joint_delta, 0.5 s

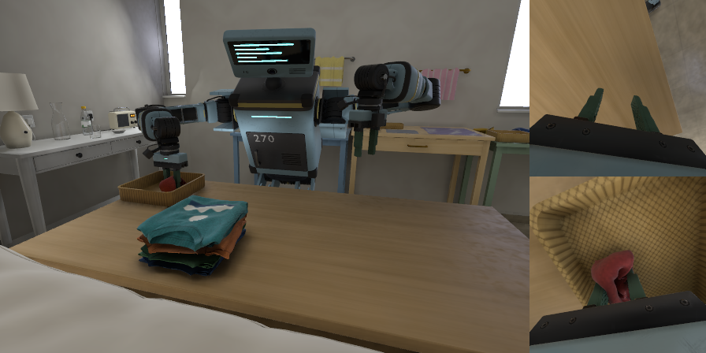R joints 117 54 -87 108 86 -88 59, 505 -270 32, 0 1 -100, -9 -100 -1, 28. L joints 154 68 -106 111 105 -98 92, 461 369 184, 0 0 -100, -77 64 0, 50. Torso joints 300. Base. Camera 1383 343 354, -92 -28 -27, -29 96 0

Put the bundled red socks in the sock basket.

R498500499500498502500505
